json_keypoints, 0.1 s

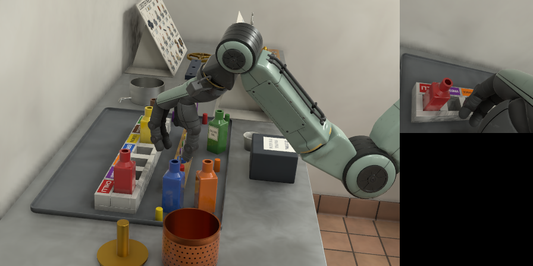R 685 11 151, 0 0 -100, 80 -60 0, 48, tips 19 22 148, 31 90 150, 8 90 150, -13 48 80. Base. Camera 567 943 594, 7 -91 -40, -99 -10 6
{"arm": {"points": [684.1, 11.2, 271.1, 657.4, 32.1, 151.0, 711.7, -9.2, 151.1], "thumb": [19.4, 22.2, 148.4], "index": [30.5, 89.6, 149.9], "middle": [7.6, 89.6, 150.1], "ring": [-13.5, 48.4, 79.7]}, "base": [0.0, 0.0, 0.000]}

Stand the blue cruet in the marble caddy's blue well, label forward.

{"arm": {"points": [684.4, 11.0, 267.8, 657.7, 32.1, 147.8, 711.9, -9.4, 147.8], "thumb": [19.6, 22.3, 148.4], "index": [30.5, 89.4, 149.9], "middle": [7.6, 89.1, 150.1], "ring": [-13.5, 48.6, 78.9]}, "base": [-0.1, 0.0, 0.000]}
